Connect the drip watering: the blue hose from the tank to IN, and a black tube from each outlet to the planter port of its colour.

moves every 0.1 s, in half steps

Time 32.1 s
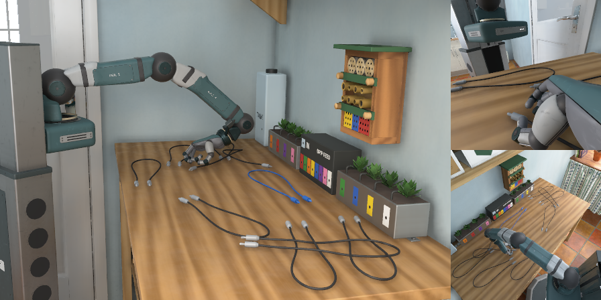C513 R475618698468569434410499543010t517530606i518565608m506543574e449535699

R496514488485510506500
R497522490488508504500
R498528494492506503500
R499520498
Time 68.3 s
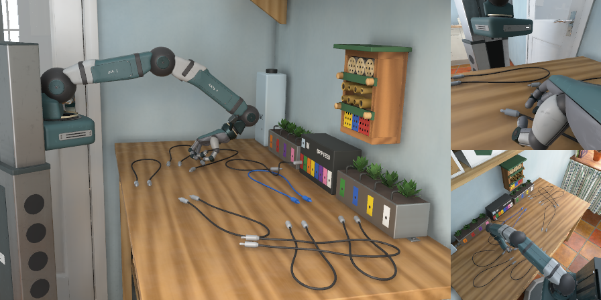C513 R481615698471578444411499546010t517530606i517565608m506544574e448530700

hold
hold
R487510492499502498500
R476520483499504498500
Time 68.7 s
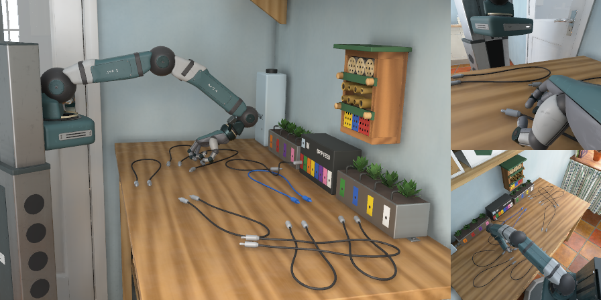C513 R480616697471578444411500546010t517530606i517565608m506544574e448530699

R471526477499506498500
R474526477
R484528484
R493528493500502500500
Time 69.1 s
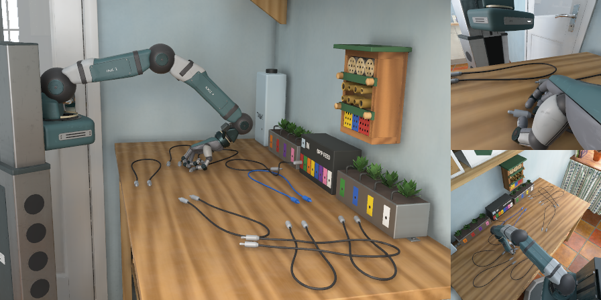C513 R475622693470578445413501549010t517530606i517565608m506544574e448528697

R499518498
R500508500
Ri500500501
hold
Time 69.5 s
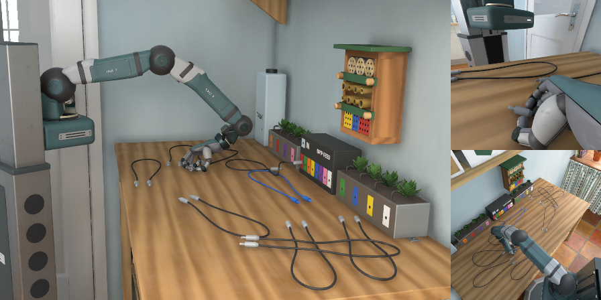C513 R474623693469578445413500549010t518530606i518565607m506544574e448529697

Rt500504501i500496501
hold
hold
Rt499503500i500496501
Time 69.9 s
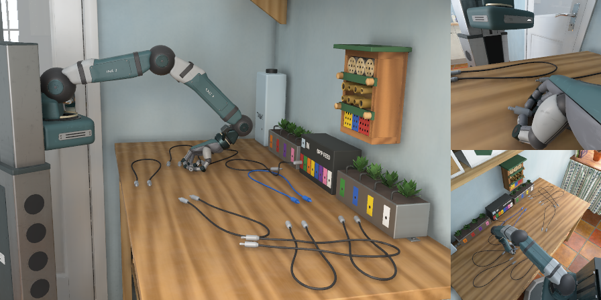C513 R474623693469578445413500549005t519533607i518562607m506544574e448529697

Ri500496501
Ri500496501
Rt499497500i500500501
Rt499500499i500498499m500500499
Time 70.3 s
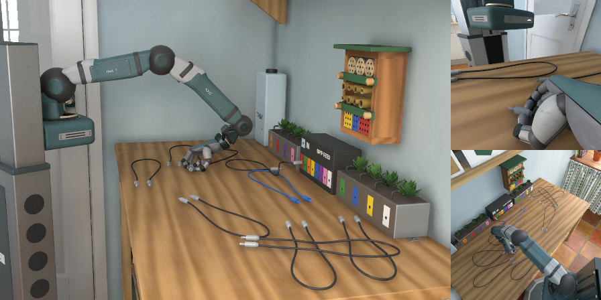C513 R474623693469578445413500549003t518533606i518560607m506544574e448529697

Rt500502499m500500497
R511506502498502504500
R521506502496502508500i500498500m500500497
R531506502494504509500m500500497
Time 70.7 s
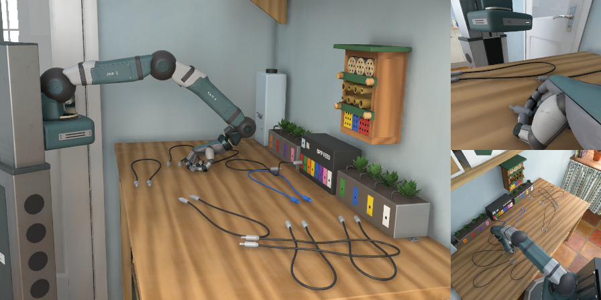C513 R477623693466576444414498550002t519535606i518559607m506544571e449533697

R531504502494504509500
R526504501496502508500m500500497
R518504502496502505500
R511504502
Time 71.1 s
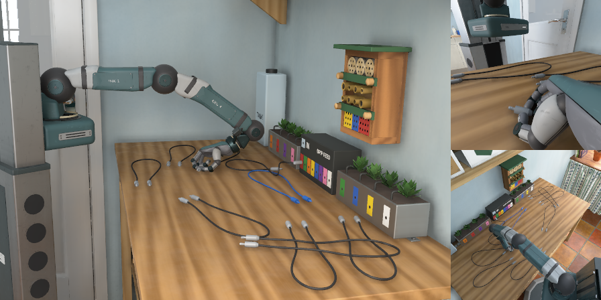C513 R481623693461572443415496552002t519535605i518559607m507544568e451544696

R504504502498500501500
hold
hold
Rt499504498i501495498
Rt500512494i503488494
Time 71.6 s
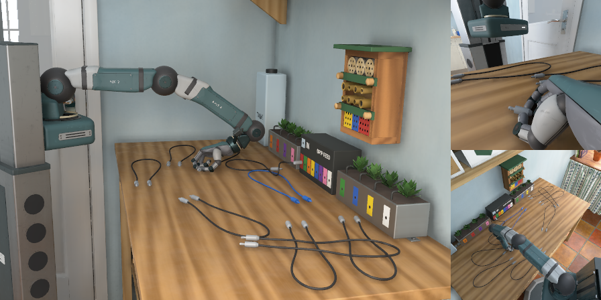C513 R482623693461572443415496552002t519535605i518559607m507544567e451546697

Rt501521487i504480487m500500499
Rt502525483i504477483m500501498
Rm500500497
Ri504477483m500500497
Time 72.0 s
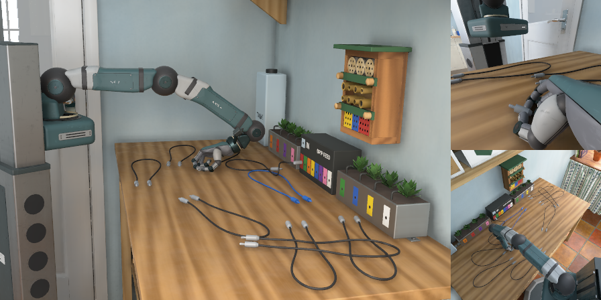C513 R482623693461572442415496552000t520536605i519558607m507544566e451546697

Rm500501498
R501500502m500501498
R502480503496502498500
R506456508488506494500
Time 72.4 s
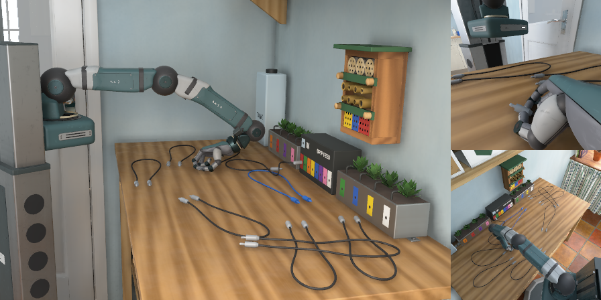C513 R482622693461572442415496552000t520537605i518558607m507545563e451545697

R515440524470518479500t501522485i505478484
R525440541451534466500t501519488i504480487m500500499
R533444553441546459500t500515491i503484490m500501498
R536450553441554456500t500513493i503486492
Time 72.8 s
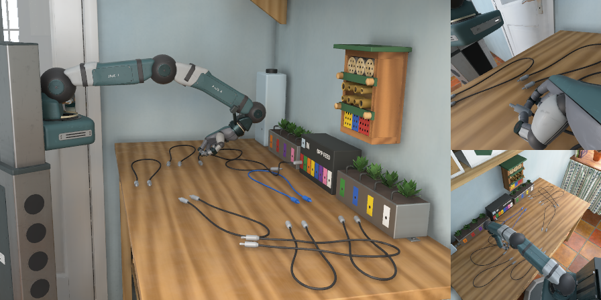C513 R486611699462562432426524563000t519537605i519558607m507545562e449536701

R536462550446560455500t500516490i503483489
R535472549450564455500t501519488i503481488m500499501
R534482547453568455500t502521486i505479486
R533490545459572456500t503523483i505477483
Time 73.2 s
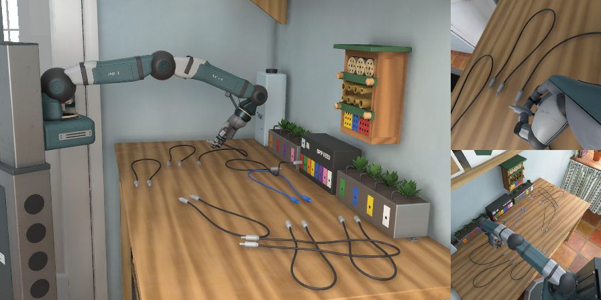C513 R493602711446548431478572566000t519537606i519558608m507545562e448533704

R533498543462574458500t503524482i505477482
R533502543468578459500
R531504544472580458500
R531504544476582460500
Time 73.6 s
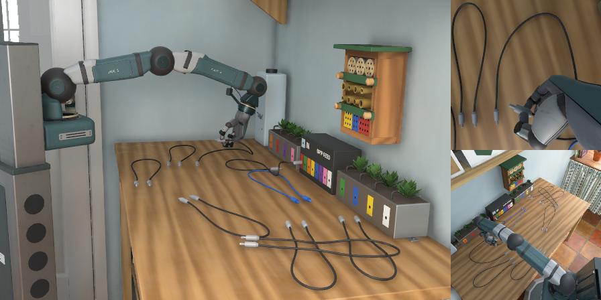C513 R499602721428552454534584543000t519537606i518558607m507545562e446529705

R530504542482582461500
R530506542488584462500
R527506545492586464500
R525506546497588465500
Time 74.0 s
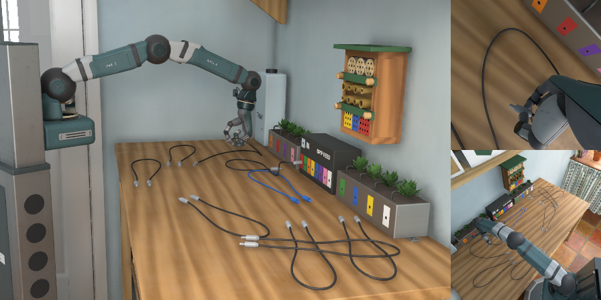C513 R505604732428569492569573502000t519537606i518558607m507545562e443519706

R525506546501588467500
R525506546507588468500
R527506547512588469500
R528508549518588470500
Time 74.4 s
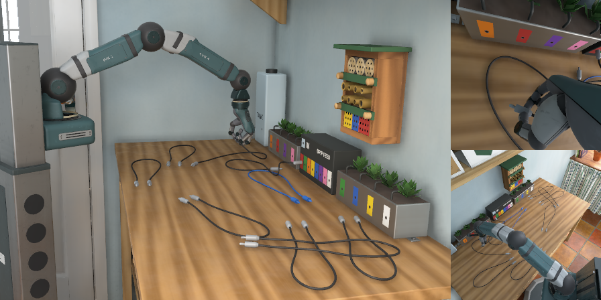C513 R512606743454582534571557458000t519537606i518558607m507545562e438509707

R526508550523588474500
R526510550530588476500
R526510550534584478500
R529512551539580482500
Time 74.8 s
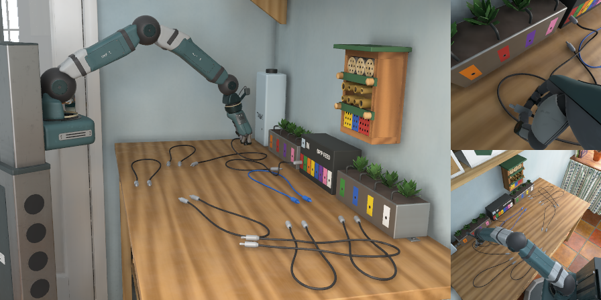C513 R519608755500576565545558433000t519537606i518558607m507545562e434505710

R533512550541576485500
R538516546541566488500
R544520537531548492500
R550524528521530495500
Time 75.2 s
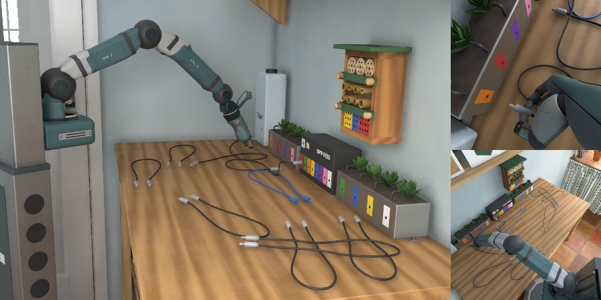C513 R527610765536557574521572434000t519537606i518558607m507545562e435510715

R549524517510516497500
R541520510
R525510504500502500500t502523484i505478484
Rt502520486i505480486
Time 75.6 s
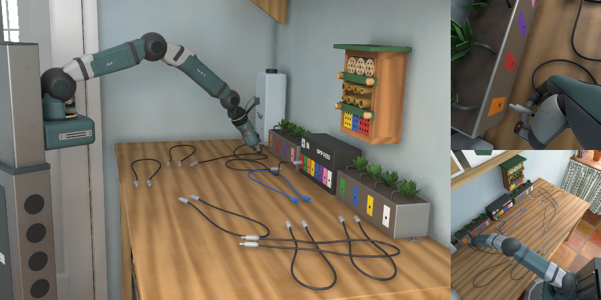C513 R537614768544551574516576437000t519537606i518558607m507545562e439519716

Rt502517489i504483489m500501499
Rt501513492i503486492
R503500500498498501500t500511494i502488494
R509496506491492509500
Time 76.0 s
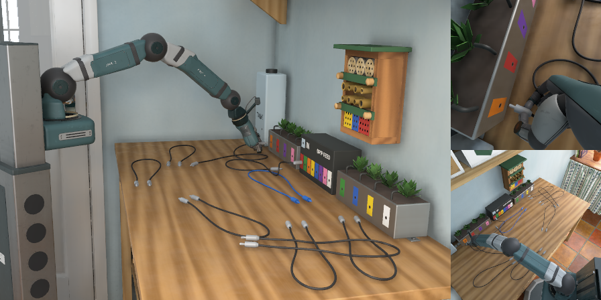C513 R537614768544552574516576437000t519536606i518558608m507546561e439520716

R516492508484484516500
R516494508487486512500t501512493m500499501
R513498505495494506500
R510498503
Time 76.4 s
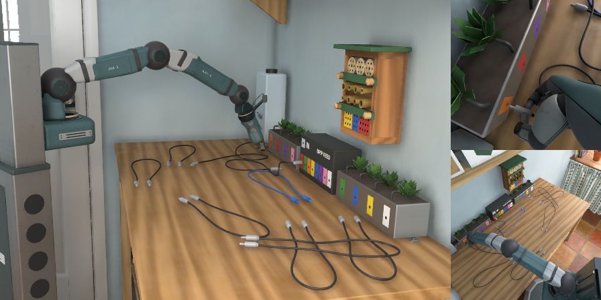C513 R540614770533561572515572432000t519536606i518558608m507545562e441527717

R511498502
R510500503
R510498503
Rt502513492i503487492
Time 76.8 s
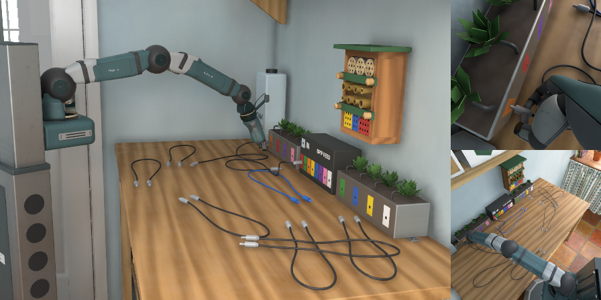C513 R541613770533561572514572432000t518536606i518558608m507545562e442530717

Rt502515491i503485491
Rt502518489i504483489
Rt503520487i505481487
R505498504t503524483i505478483
R509496506502500499500i506477482
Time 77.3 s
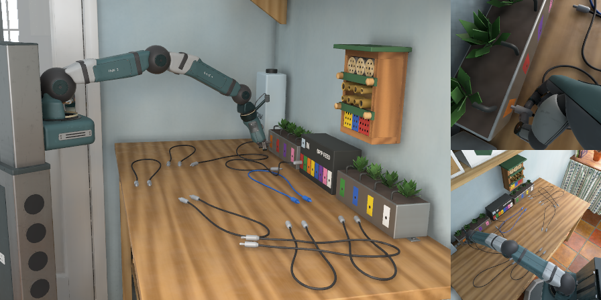C513 R542613770533561572514572432000t518536606i518558608m507545562e442530717

R514492509503502498500
R519490513
R522490514
R524490512
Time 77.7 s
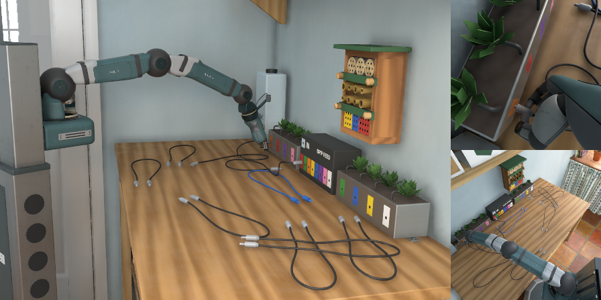C513 R543613771534561572513573432000t518538605i518559608m507545562e443533718

R524490510
R521490509
hold
hold
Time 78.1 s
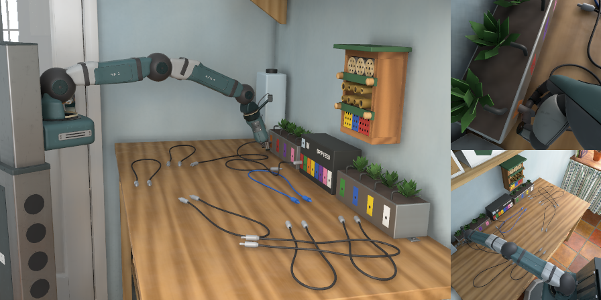C513 R545613771534561572513573432000t516539604i518559608m507545562e443536718

hold
R508492504500498497500
R504496502
R500498500
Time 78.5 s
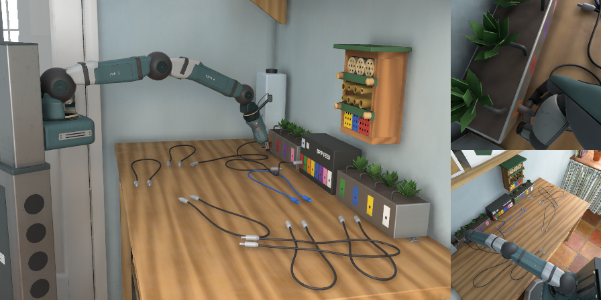C513 R545613771535560572514573433000t516538604i518559608m507545562e443535718

R497498500
R497498500
hold
hold
Rt502518488i504480487
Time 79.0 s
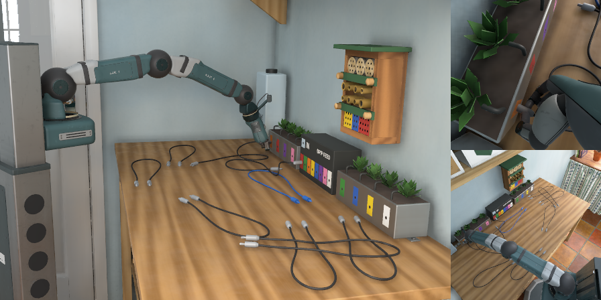C513 R544613771534560572515573433000t517538605i518559608m507545562e443533718

Rt501506497i502492497
Rt500499500i500501500
Rt500497501i499503500
Rt500494502i499504499
Rt499482501i498515498m500499505
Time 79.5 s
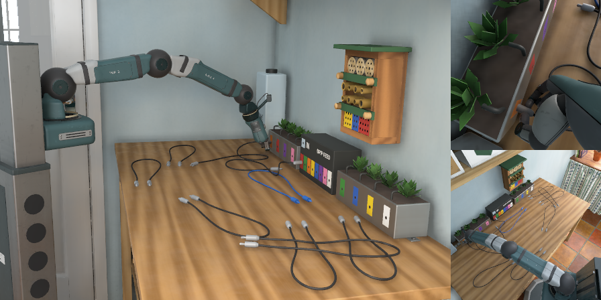C513 R544613771535560572515573433004t517535605i518563608m507545562e443533718

Rt498480503i497522500m500499508
Ri497517500m500499509
Rt499492501i499507501m500500507
Ri500499501m500500505
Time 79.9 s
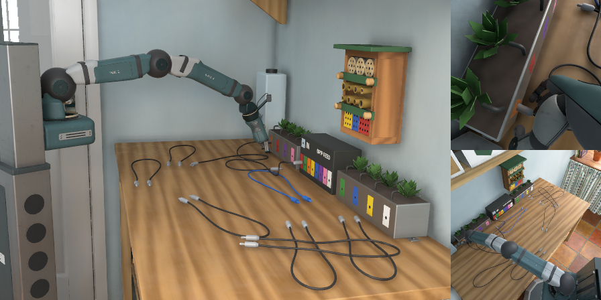C513 R544613771534560572515573433031t516517608i515582608m507544570e443533718

hold
Rt500499500
Ri500499500
hold
Rm499500501
hold
R498498497
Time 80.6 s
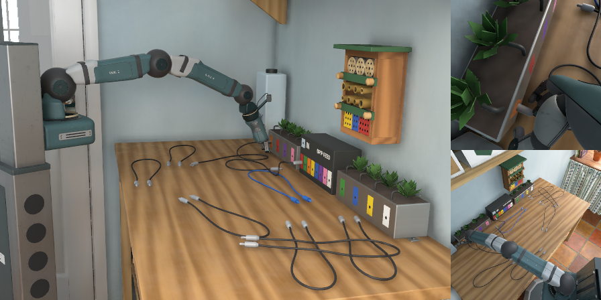C513 R544613771534560572515573433032t516515608i515579609m506543574e443533718

R492488486m500500501
R483476476500502500500
R467466475
R453462479
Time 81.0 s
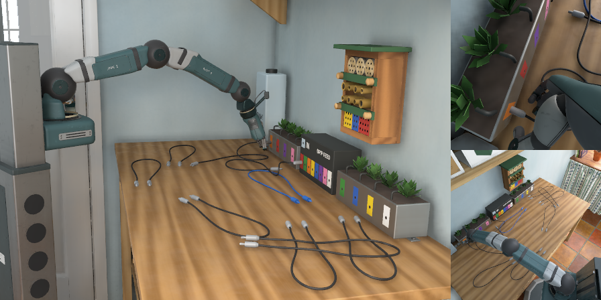C513 R540609767535560572514573433032t516515608i515579609m506543575e441523716

R444460484500498500500
R441460486
R446464487
R457470492
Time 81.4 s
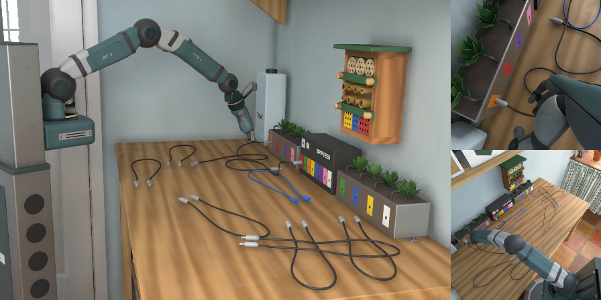C513 R529601764535559572515573433032t516515608i515579609m506543575e433506713

R475484496498498501500
hold
hold
hold
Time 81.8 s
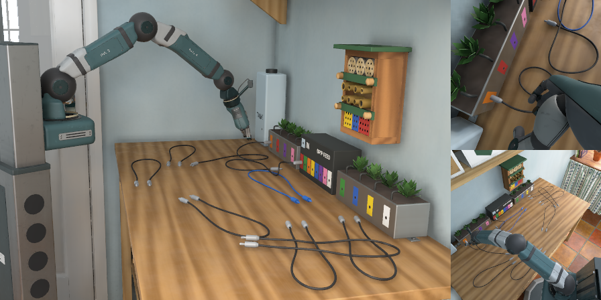C513 R525599763534560572515573433032t516515608i515579609m506543575e431503713

R506502474497492492500t501504498i501494498
R513506446492482486500t500506499i500497499m500500499
R520508419488474479500t501512498i502489497m500500497
R523512405483470476500t501505500i501495500m500500499
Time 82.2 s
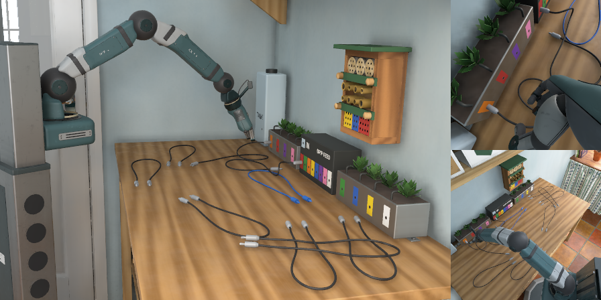C513 R527600756532560573526569432026t516519607i516576608m506543574e432501708

R523512395480468472500i501495500
R524512389476468470500t500499500i500498501
R526512388472470471500m500500501
R526514388470470472500t500502499i500499500
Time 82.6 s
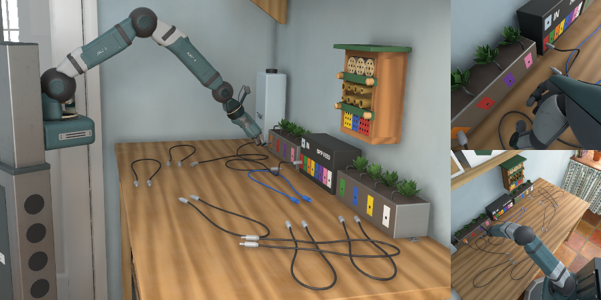C513 R533603732528567569557547432018t517523607i517569608m506543574e434499698

R525514391467472475500t500508498i501491497m500500499
R525514394465474476500t500501500i500499500m500501500
R524516399466478477500t500500501i500501500
R520520407469482481500m500500501
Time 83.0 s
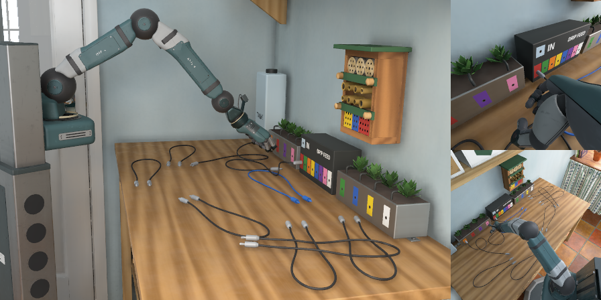C513 R538606710528577557575519437014t517526606i517566607m506544574e437501689

R518526418474486484500t500499500
R516530430479490488500
R512530442484494492500
R509528454489496495500
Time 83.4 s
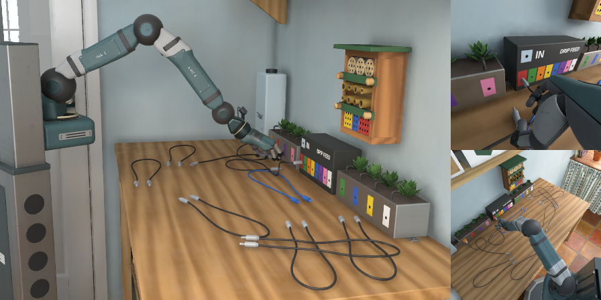C513 R541612695531583547581502441016t517525606i517568607m506543574e440505684

R506516474493498497500
hold
hold
R499500498
hold
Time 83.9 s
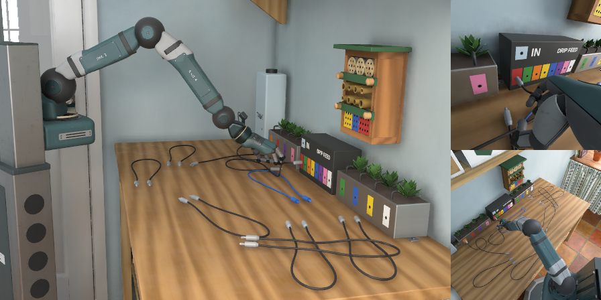C513 R542614692532584544582499442016t517525606i517568607m506543574e441507682

Ri499501500
R501502502503502498500
R505506506508506494500
R508510511510508490500
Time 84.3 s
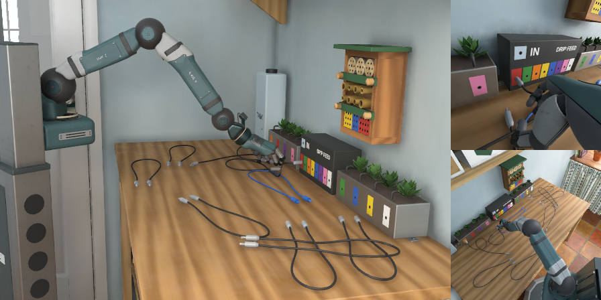C513 R542615692534582546580499441016t517525606i517569607m506543574e441508682

R509510513512508489500i500500501
R510512515513508488500
R512512516515508490500
R510512517515508490500
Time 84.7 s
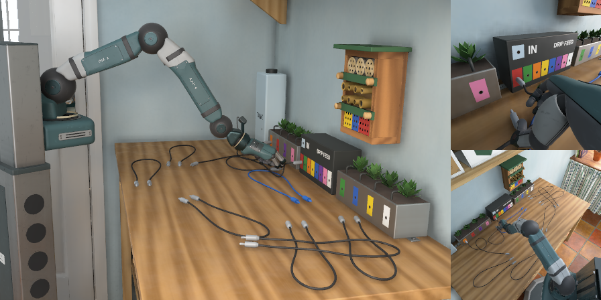C513 R545617694545573551576499435016t517525606i517569608m506543574e443511683

R511510519513506488500
R511510519513506488500
R513514518513506491500
R512518516511504492500
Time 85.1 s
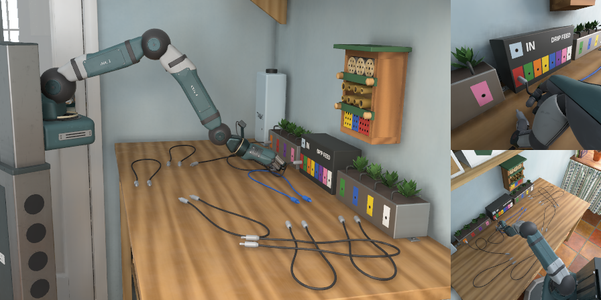C513 R547619697552565555573500431016t517525606i517569608m506543574e445516684

R508526514
R504524509503500498500i500500499
hold
hold
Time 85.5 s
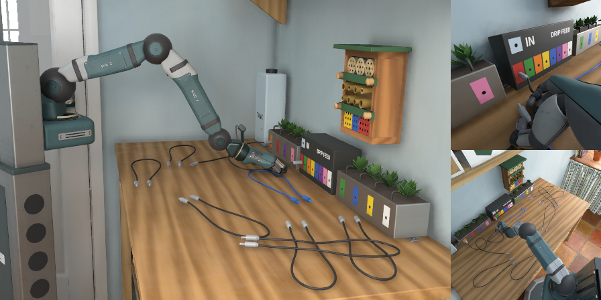C513 R547622698554562557572500431016t518525606i517569607m506543574e447519685

hold
hold
Ri501496501
hold
Ri500495500
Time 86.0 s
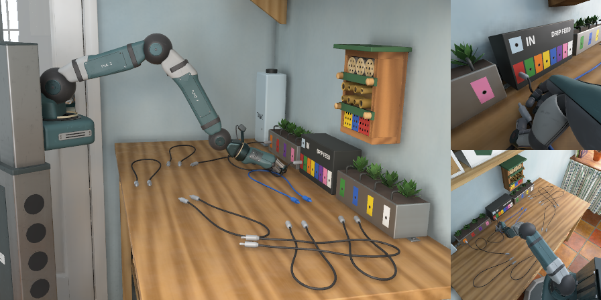C513 R547622698554562557572501431015t518526606i517567608m506543574e447519685

Ri500495500
Ri500495500
Ri501495500
Ri501495500
